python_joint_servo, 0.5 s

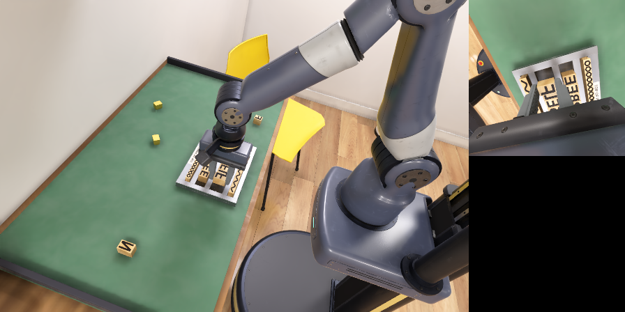R joints -13 32 103 1 45 -77, 434 87 54, 0 1 -100, 100 -1 0, 31. Torso joints 516. Base. Camera 351 536 627, 9 -68 -73, -94 -29 15
arm.servo_j([-0.222, 0.554, 1.799, 0.010, 0.789, -1.348])
arm.gripper.move(0.031)
torso.move(0.516)
base.move(0.000, 0.000, 0.000)

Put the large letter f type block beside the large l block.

arm.servo_j([-0.216, 0.578, 1.808, 0.010, 0.755, -1.355])
arm.gripper.move(0.022)
